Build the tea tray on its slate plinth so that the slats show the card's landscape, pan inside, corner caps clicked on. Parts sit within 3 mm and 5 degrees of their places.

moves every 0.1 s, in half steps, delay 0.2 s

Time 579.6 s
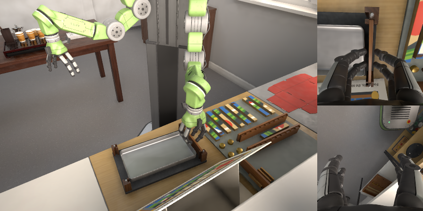C537 R377620486500600500591500459126t518426647i518574647m482574647r482426647e439584523 L529664409499600500592500539016t518516647i518484647m482484647r482515646e538612485

L574466483
L598484478502498500500
L609496474502496498500
L612500470500496498500
L610498466
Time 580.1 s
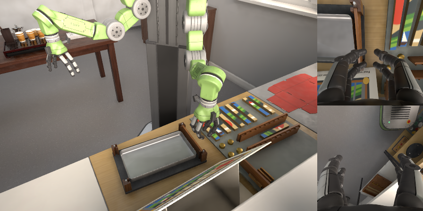C537 R377620486500600500591500459126t518426647i518574647m482574647r482426647e439584523 L543654405499600500592501539016t518516647i518484647m482484647r482515646e538609480

L606498459500498498500
L600498448
L592498435500496498500
L584498422
L572498412498498498500
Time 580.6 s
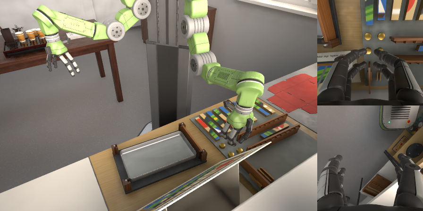C537 R377620486500600500591500459126t518426647i518574647m482574647r482426647e439584523 L571654395499600501591501542016t518516647i518484647m482484647r482515646e546607465

L562498406498498498500
L553502409
L543508421496498499500
L511516445
L478520465
